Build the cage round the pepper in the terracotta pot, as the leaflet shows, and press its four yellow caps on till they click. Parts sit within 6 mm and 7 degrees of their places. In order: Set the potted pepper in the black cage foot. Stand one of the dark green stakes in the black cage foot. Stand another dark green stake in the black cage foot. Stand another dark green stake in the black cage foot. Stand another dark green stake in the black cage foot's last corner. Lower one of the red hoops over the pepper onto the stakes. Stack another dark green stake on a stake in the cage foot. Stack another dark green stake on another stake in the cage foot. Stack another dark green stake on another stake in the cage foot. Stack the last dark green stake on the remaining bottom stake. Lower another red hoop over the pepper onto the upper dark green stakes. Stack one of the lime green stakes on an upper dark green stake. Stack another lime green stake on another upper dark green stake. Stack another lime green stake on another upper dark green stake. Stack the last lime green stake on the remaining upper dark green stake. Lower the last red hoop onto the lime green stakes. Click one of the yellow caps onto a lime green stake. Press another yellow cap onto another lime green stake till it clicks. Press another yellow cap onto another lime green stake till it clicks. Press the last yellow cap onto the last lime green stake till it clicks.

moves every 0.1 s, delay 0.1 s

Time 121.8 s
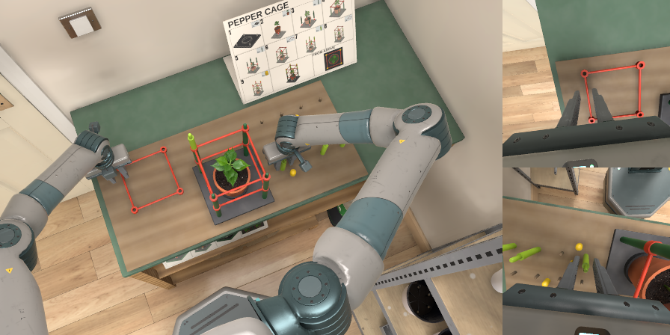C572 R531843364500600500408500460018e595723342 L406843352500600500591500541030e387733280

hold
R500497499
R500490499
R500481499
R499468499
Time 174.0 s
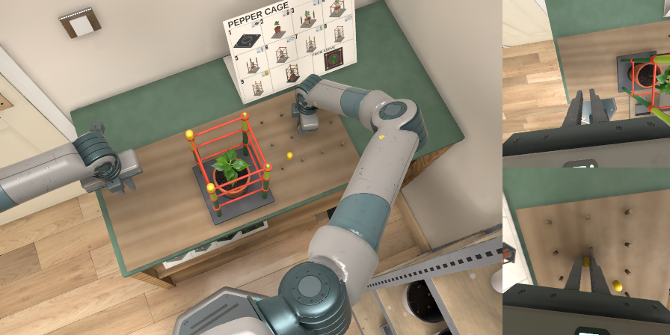C572 R547853398500600500514500401018e585728346 L429787328500600500592500540018e369688274

R496465496
R493451495
R488441493
R486438491
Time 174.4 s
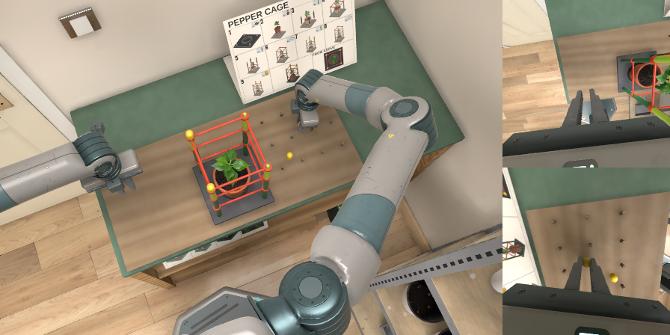C572 R546845398500600500514500401018e590722345 L429787328500600500592500540018e369688274

R484437490
R482438489e510476497
R480438489
R479439488
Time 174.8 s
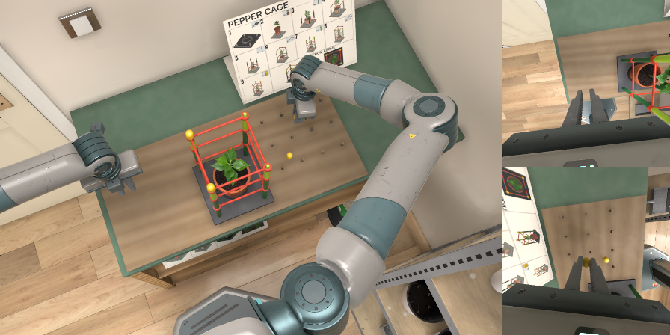C572 R540820395499600501514501401018e596713343 L429787328500600500592500540018e369688274

R478439487
R477440486
R475440486
R474441485
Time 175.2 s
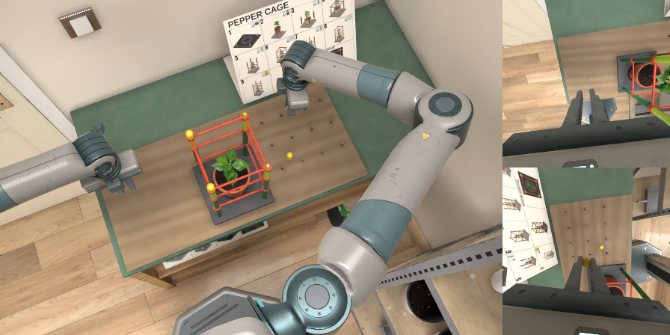C572 R532798391499600501514501401018e599706342 L429787328500600500592500540018e369688274

R472442484e489484509
R470444483
R467446482
R464449480
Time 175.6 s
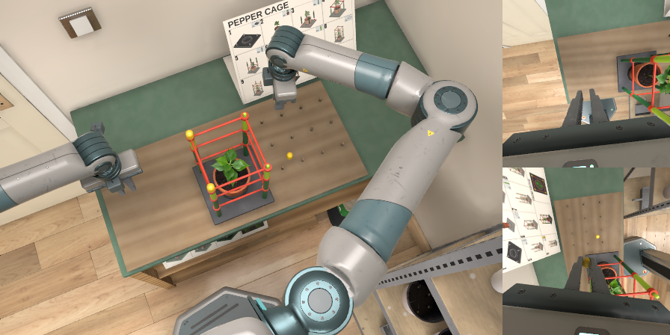C572 R523778386499600501514501401018e597701343 L429787328500600500592500540018e369688275

R460455478
R457465476
R464486480
R474505485e478499512
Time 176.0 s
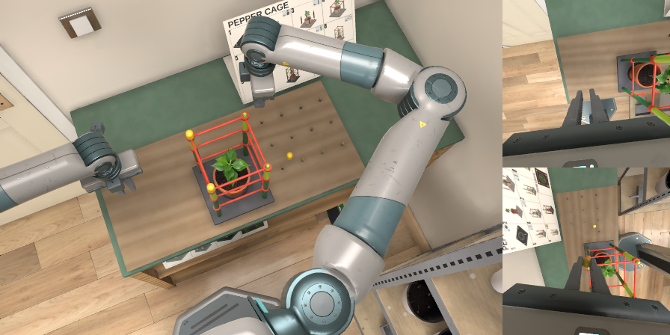C572 R509761378500600501514501401018e589696348 L429787328500600500592500540018e369688275

R487514492
R495512496
R499507497
R500504498
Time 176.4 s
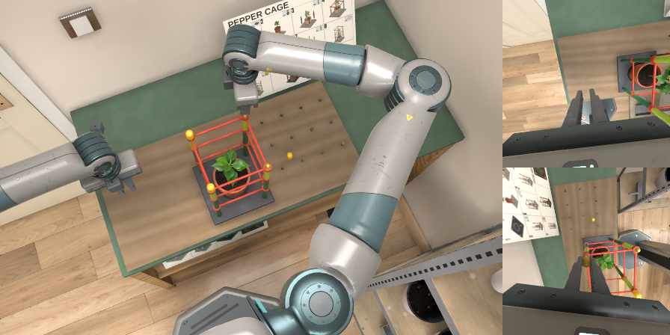C572 R502764375500600500514500401018e584696351 L428787328500600500592500540018e370688275

hold
hold
R499499498
hold
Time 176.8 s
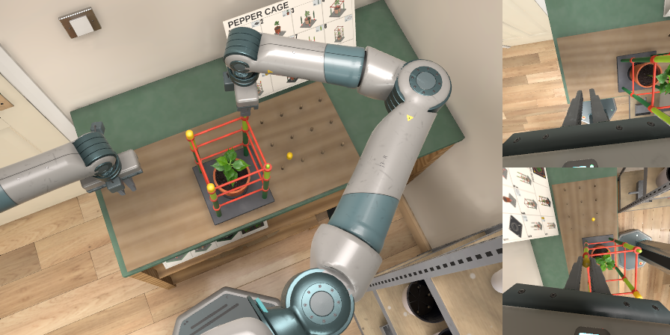C572 R502766375500600500514500401018e584697351 L429787328500600500592500540018e369688275

hold
hold
R500504499
R499509498
R499514498
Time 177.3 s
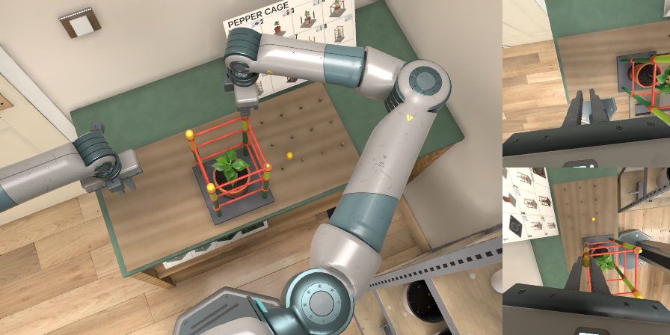C572 R502766375500600500514500401018e584697351 L429787328500600500592500540018e369688275

R499515498
R500513498
R500510498
R500505499
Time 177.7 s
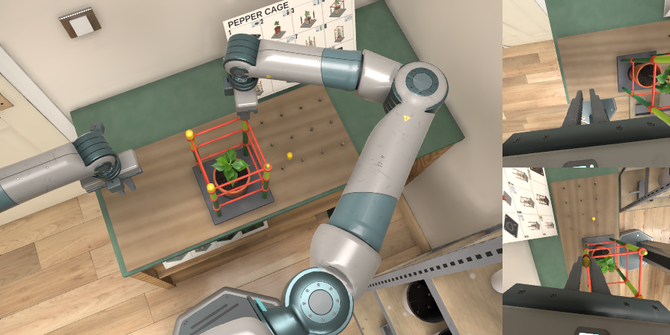C572 R502772375500600500514500401018e584699351 L428787328500600500592500540018e369688275

R500502498
hold
hold
hold
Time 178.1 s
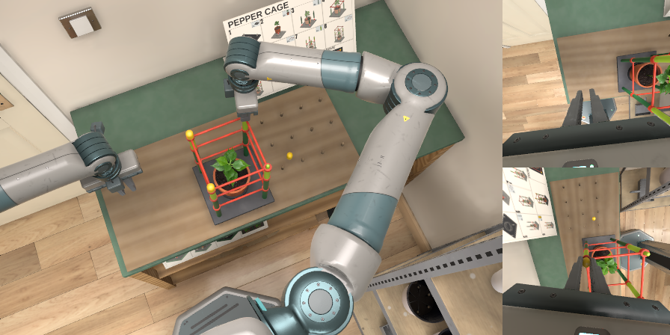C572 R502773375499600500514500401018e584700351 L429787328500600500592500540018e369688275

R500503498
R500506499
R500509499
R499509498
R500509498
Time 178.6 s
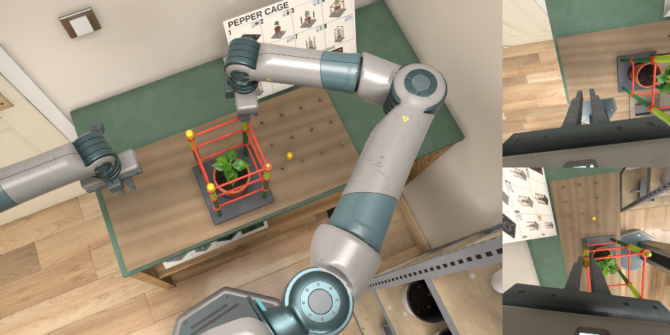C572 R502774375499600500514500401018e584700351 L429787328500600500592500540018e369688275

hold
hold
R500503499
R500499498500499499520
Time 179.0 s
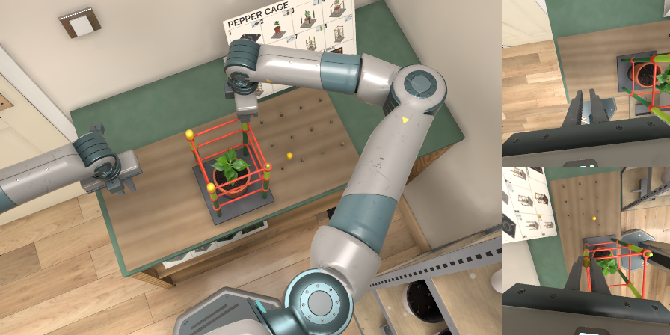C572 R502775375499600500514501401018e584701351 L429787328500600500592500540018e370688275

hold
hold
R500496497500500500500
R500495497
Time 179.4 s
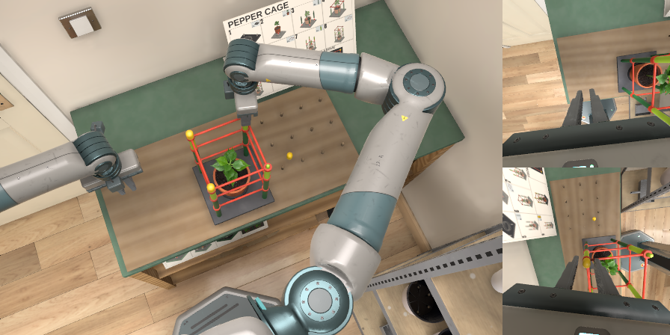C572 R502775375500600500515500401038e584701351 L429787328500600500592500540018e369688275

R500490498
R500483500500500500494
R504475505
R509472512
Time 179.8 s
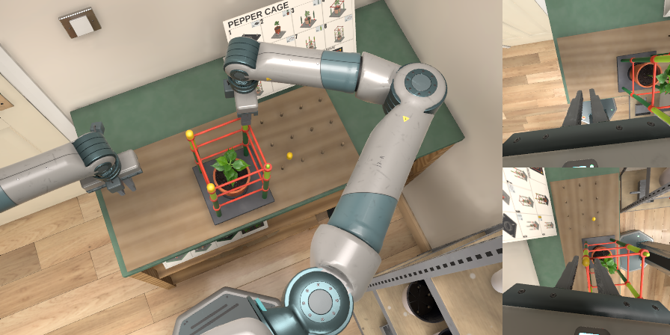C572 R502772375500600500515500401038e584700351 L429787328500600500592500540018e369688275

R520485522500499500500e508493496 Le501503501
R529505530500497500500
R536526531500496500500
R536538527501495500500
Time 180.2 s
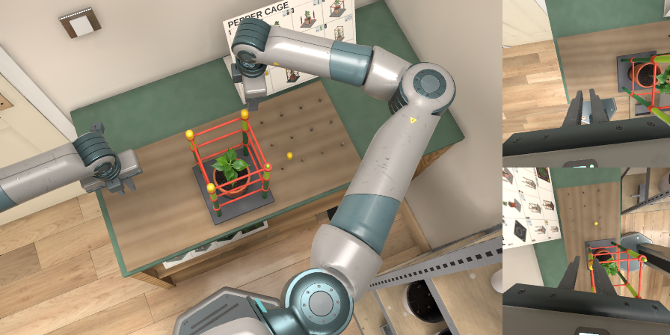C572 R508767382500600500516500401032e587697349 L428787328500600500592500540018e369688275

R535547518501494499500
R532551511501493499500
R529554502501493500500
R526555496501494500500
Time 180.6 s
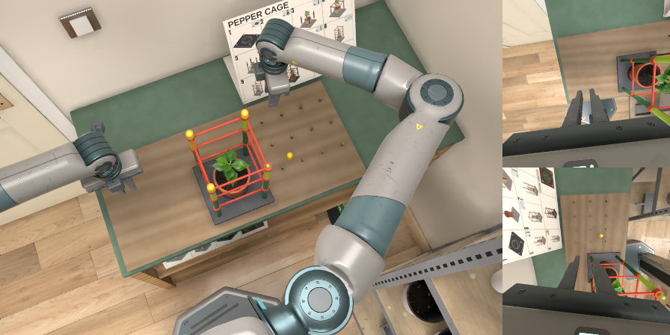C572 R521783390500600499523499403032e593703346 L429787328500600500592500540018e369688275

R524556489501494500500e509513493
R522556485501494500500
R519556480500494500500
R516555476500494500500
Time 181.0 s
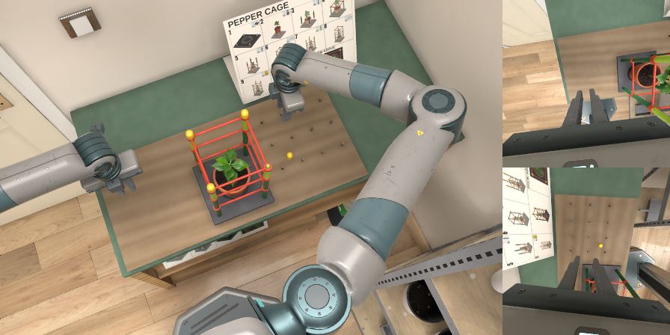C572 R530804388500600500531500405032e597708343 L429787328500600500592500540018e369688274

R513555473500494500500
R510554472501494500500
R508554473
R505552477
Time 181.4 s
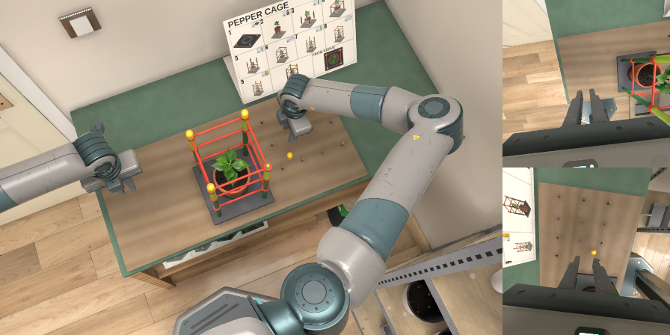C572 R535824380501600500538500407032e598714342 L429787328500600500592500540018e369688274

R503542485500499501500
R501529492e489512505
R500515497
R499505498
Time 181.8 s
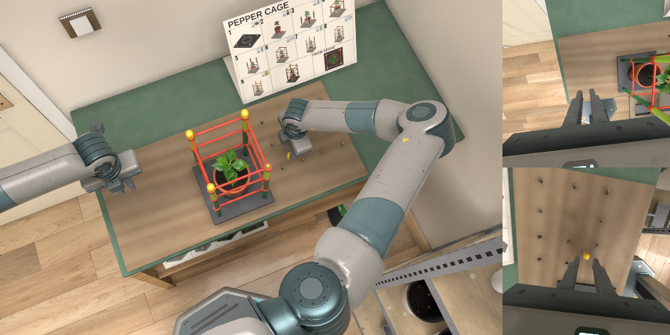C572 R537841374500600500540500408032e596720342 L428787328500600500592500540018e369688274

hold
hold
R500504499
R500510499
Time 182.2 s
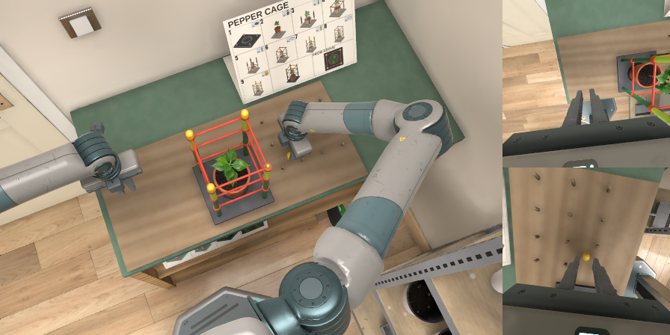C572 R537843374500600500540500408032e595721342 L429787328500600500592500540018e369688274

R500518499
R500521499
R500520499
R500514498
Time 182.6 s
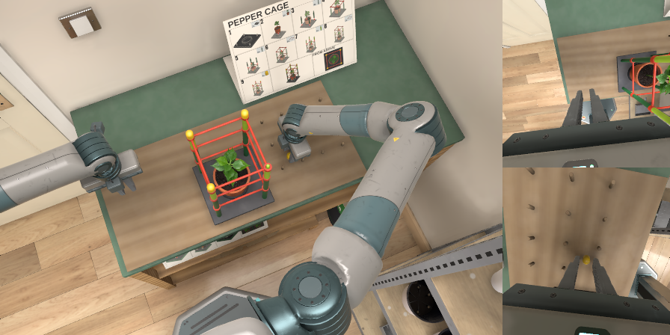C572 R537849374500600500540500408032e592724343 L429787328500600500592500540018e369688274

R500507498
hold
hold
R499499499500501500468
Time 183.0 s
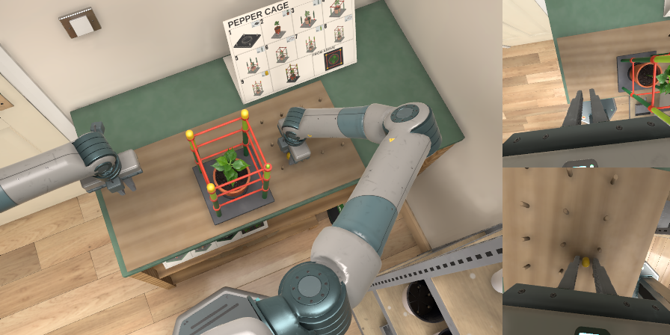C572 R537852374500600500540500408032e591726343 L429787328500600500592500540018e369688274

hold
hold
R500498499
R500497499
R500489499
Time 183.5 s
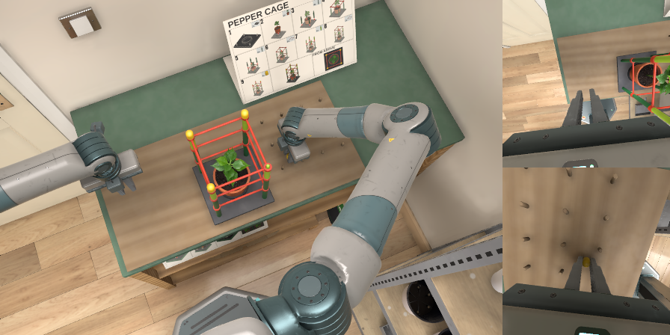C572 R537853374500600500539500408018e591726344 L428787328500600500592500540018e369688274

R500479499
R500462498
R500448497
R499437497
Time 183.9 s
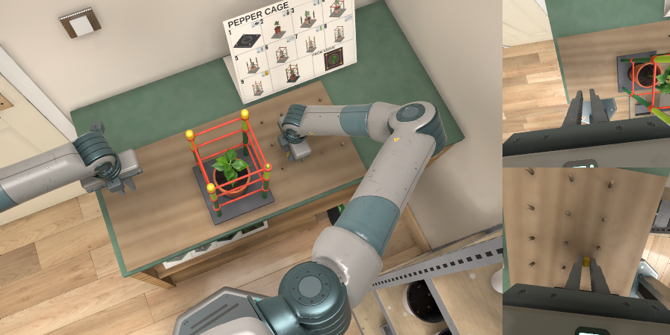C572 R537846374500600500539500408018e594723343 L429787328500600500592500540018e369688274

R498433496e518471492
R497432494
R496431493
R495432490
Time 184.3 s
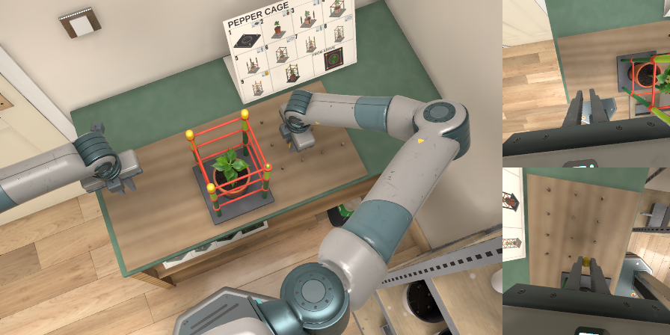C572 R536823373499600501539501408018e602712339 L429787328500600500592500540018e369688274

R493432487
R491434484
R488435480
R486437476
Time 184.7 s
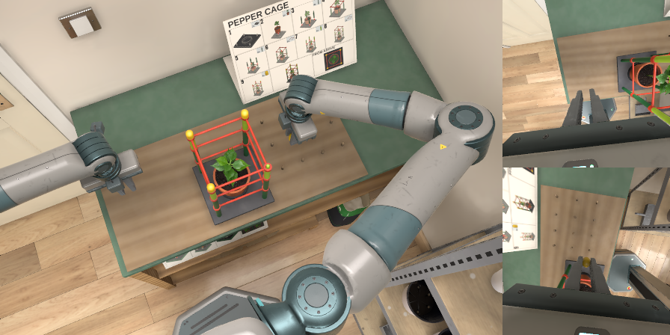C572 R534799369499600501539501408018e608706334 L429787328500600500592500540018e369688274

R484439472
R481443467
R478446462
R475452457e486488513 Le501503501
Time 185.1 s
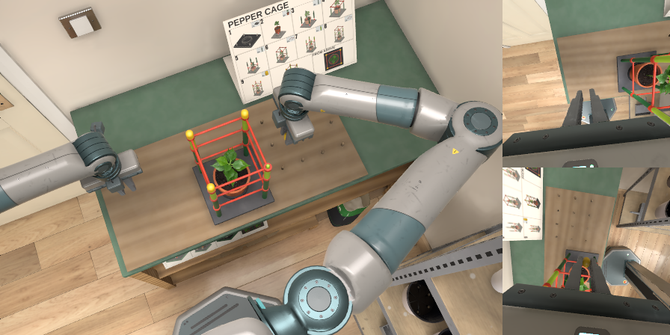C572 R529777360499600501539501408018e610702333 L429787328500600500592500540018e369688275

R473459454e482487516
R475475458
R479491465
R487503478
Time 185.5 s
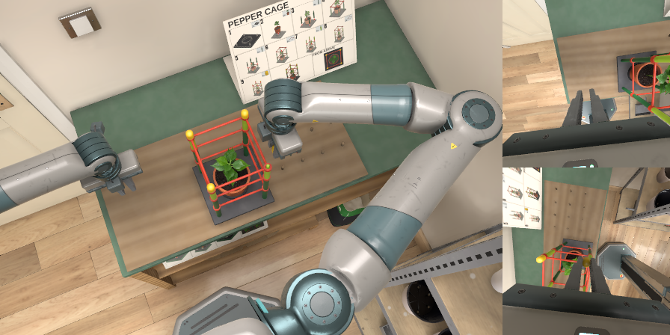C572 R520763346500600501539501408018e605698337 L428787328500600500592500540018e369688274

R494508489
R499508496
R500505497
R499502498
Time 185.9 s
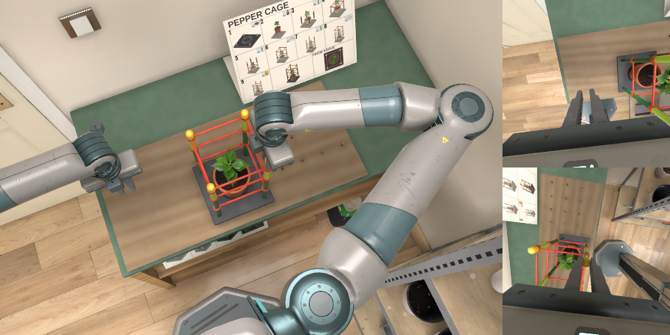C572 R517764340500600500539500408018e602698340 L428787328500600500592500540018e369688275

hold
hold
hold
hold
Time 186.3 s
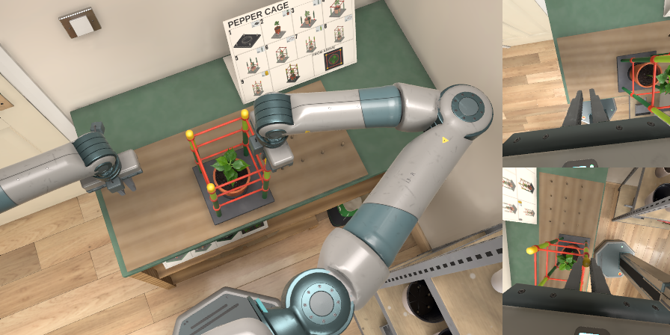C572 R517766340500600500539500408018e602698340 L429787328500600500592500540018e369688274

R500504498
R499509498
R499514498
R499515499
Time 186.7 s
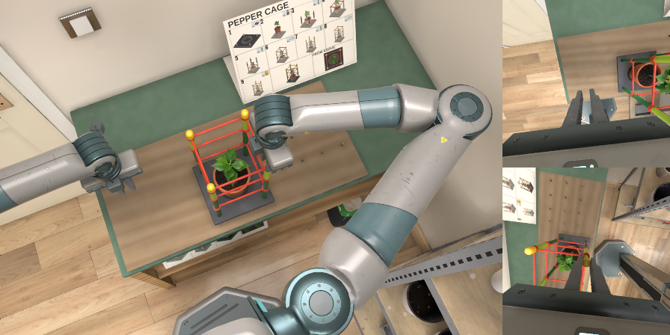C572 R517768340500600500539500408018e602699340 L429787328500600500592500540018e369688274

R499514499
R499511498
R500506498
hold
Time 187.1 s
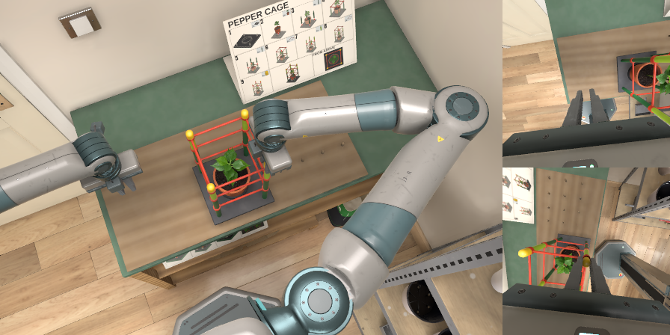C572 R517773340500600500539500408018e602701340 L429787328500600500592500540018e369688274

hold
hold
R499502498
R499506498
R499509498
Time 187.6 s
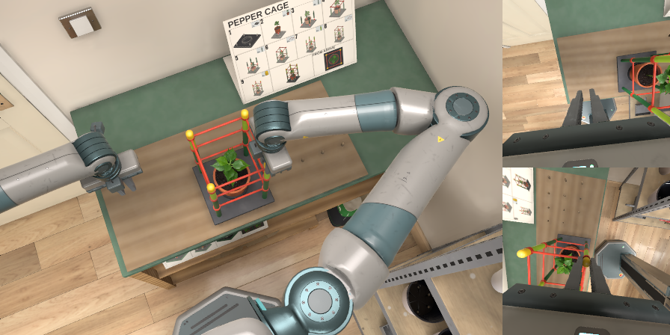C572 R517774340500600500539500408018e602701340 L429787328500600500592500540018e369688274

R500509499
R500510499
hold
hold
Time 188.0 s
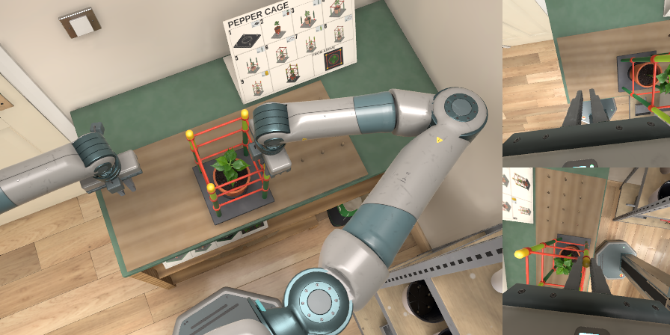C572 R517775340500600500539500408019e602702340 L428787328500600500592500540018e369688275

hold
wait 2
R500502498
R500500498500500499520
R500499499
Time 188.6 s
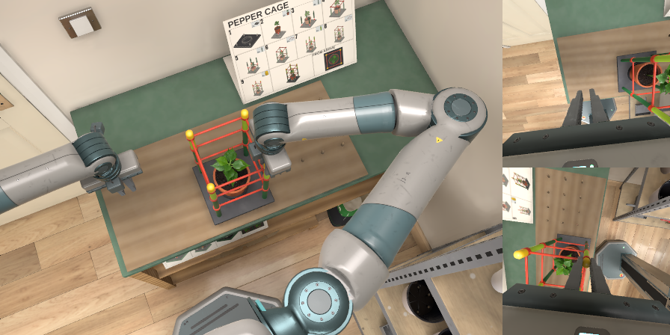C572 R517776340500600500539500408018e601702340 L429787328500600500592500540018e369689275

hold
hold
hold
hold
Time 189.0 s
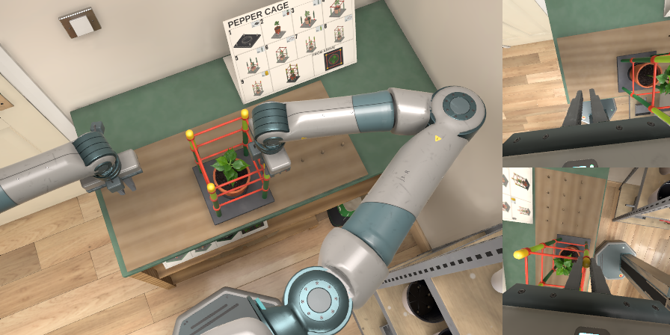C572 R517776341500600500539500408030e601702340 L428787328500600500592500540018e369688274

R500497498
R500491498
R501483500
R509478509
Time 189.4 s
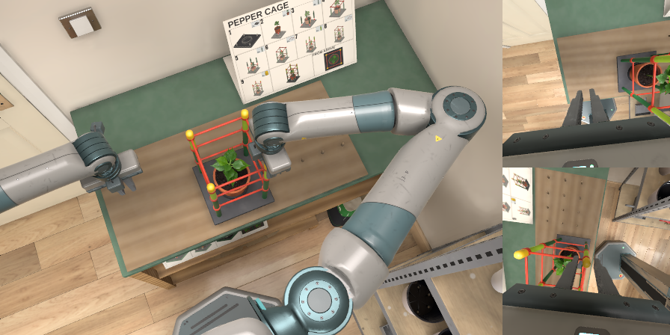C572 R517775340501600500539500408038e601702340 L429787328500600500592500540018e369688274

R519478520
R531489533
R538501541
R542512545
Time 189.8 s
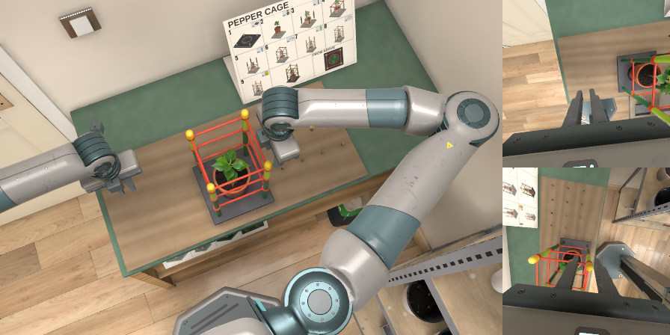C572 R522768347500600500539500408038e607700336 L428787328500600500592500540018e369688274

R542517546501500500500
R541522545
R540525544
R538528542
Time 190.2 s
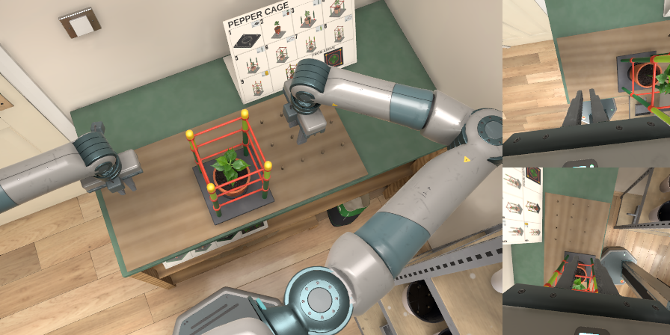C572 R536773362500600499539499408038e614701328 L429787328500600500592500540018e369688274

R536529539
R528525530
R519519520
R509511509
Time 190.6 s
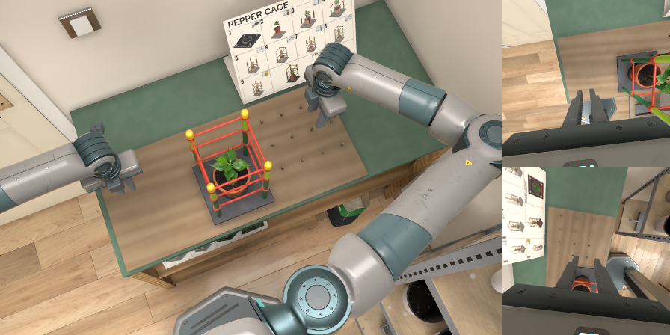C572 R550784379500600499539499408038e616702326 L429787328500600500592500540018e369688274

hold
hold
hold
hold
